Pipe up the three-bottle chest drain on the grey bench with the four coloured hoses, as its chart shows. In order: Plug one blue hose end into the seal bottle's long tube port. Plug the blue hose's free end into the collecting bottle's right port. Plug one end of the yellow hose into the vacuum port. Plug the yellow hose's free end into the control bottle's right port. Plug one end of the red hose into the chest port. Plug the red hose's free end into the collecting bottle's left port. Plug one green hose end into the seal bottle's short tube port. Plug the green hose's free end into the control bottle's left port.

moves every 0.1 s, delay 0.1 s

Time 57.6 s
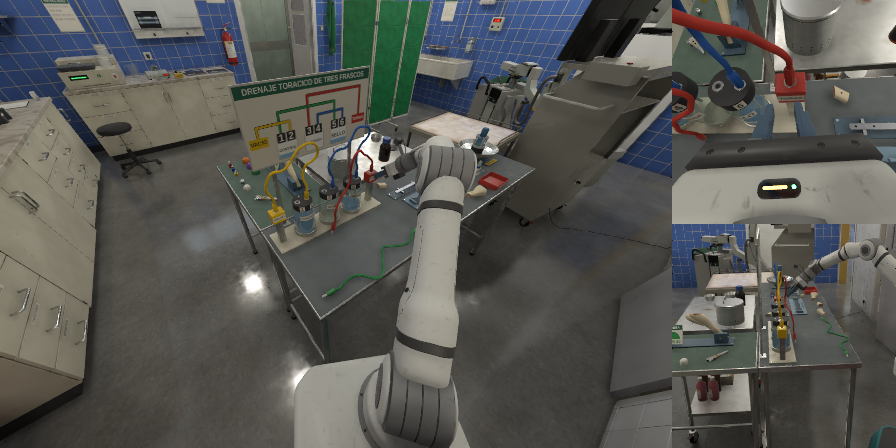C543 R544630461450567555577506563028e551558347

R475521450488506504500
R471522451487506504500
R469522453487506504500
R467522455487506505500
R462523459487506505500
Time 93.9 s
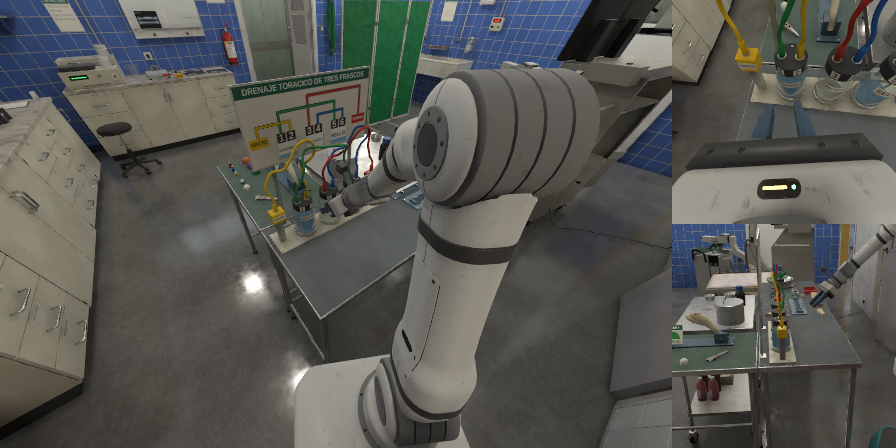C543 R490618393444567550567500574028e529519293

done
